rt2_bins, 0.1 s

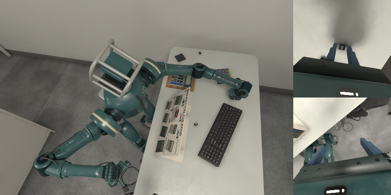R 277 -365 186, 0 0 -100, 0 -100 0, 110. L 572 502 24, -8 18 -98, 91 42 0, 32. Base. Camera 489 -236 1134, -36 30 -88, 79 60 -12

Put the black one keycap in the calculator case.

0 128 128 128 128 128 128 0 128 128 128 128 128 128 217 128 128 128
